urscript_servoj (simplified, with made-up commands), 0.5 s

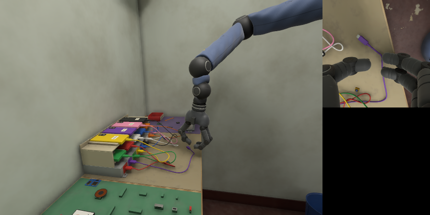R joints 91 34 -118 108 -60 -16 -14, 720 -164 845, 15 0 -99, -98 9 -15, 19, tips 0 -21 158, 15 20 160, -15 20 160. Torso joints 803. Base. Camera 495 499 1200, 49 -84 -23, -87 -49 -5
servoj([1.5845, 0.6007, -2.0637, 1.8777, -1.0527, -0.2783, -0.2478])
rq_move(224)
set_thumb([0.000, -0.021, 0.158])
set_index([0.015, 0.020, 0.160])
set_middle([-0.015, 0.020, 0.160])
set_torso([0.803])
set_base([0.000, 0.000, 0.0000])

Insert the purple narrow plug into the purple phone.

servoj([1.5418, 0.6068, -1.9655, 1.8061, -1.1877, -0.2278, 0.6773])
set_thumb([0.000, -0.022, 0.158])
set_middle([-0.015, 0.021, 0.160])
set_base([0.000, 0.000, 0.0001])
